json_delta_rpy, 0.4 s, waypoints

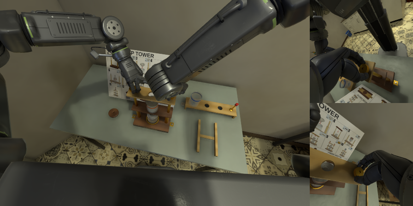R 404 -44 284, 0 0 -100, 86 -51 0, 23, tips 11 21 105, 20 57 105, 5 57 105, -9 35 47, -18 35 43. L 430 110 284, 0 0 -100, 76 65 0, 24, tips 12 -21 104, 20 -57 105, 5 -58 105, -9 -36 47, -18 -35 43. Base. Head 3 59. Camera 122 5 681, 52 3 -85, 5 -100 0

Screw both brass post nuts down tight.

{"right": {"position": {"x": -0.5, "y": 0.6, "z": 0.2}, "rotation": {"roll": 0.1, "pitch": 0.2, "yaw": 55.8}, "grip": 0.42, "thumb": {"thumb_x": 0.8, "thumb_y": -5.8, "thumb_z": -1.0}, "index": {"index_x": -0.1, "index_y": 4.1, "index_z": -0.1}, "middle": {"middle_x": 0.0, "middle_y": 4.8, "middle_z": 0.0}, "ring": {"ring_x": 0.0, "ring_y": -0.4, "ring_z": 0.5}, "little": {"little_x": 0.0, "little_y": -0.5, "little_z": 2.0}}, "left": {"position": {"x": 0.0, "y": 0.1, "z": 0.0}, "rotation": {"roll": 0.0, "pitch": -0.4, "yaw": 56.0}, "grip": 0.38, "thumb": {"thumb_x": 0.0, "thumb_y": 2.9, "thumb_z": -0.1}, "index": {"index_x": -0.5, "index_y": -4.1, "index_z": 0.0}, "middle": {"middle_x": 0.0, "middle_y": -4.2, "middle_z": 0.1}, "ring": {"ring_x": -0.2, "ring_y": -0.2, "ring_z": 0.0}, "little": {"little_x": 0.4, "little_y": 0.4, "little_z": 0.3}}, "base": {"forward": 0.0, "left": 0.1, "turn_left": 0.0}, "head": {"pan": 0.0, "tilt": -0.1}}
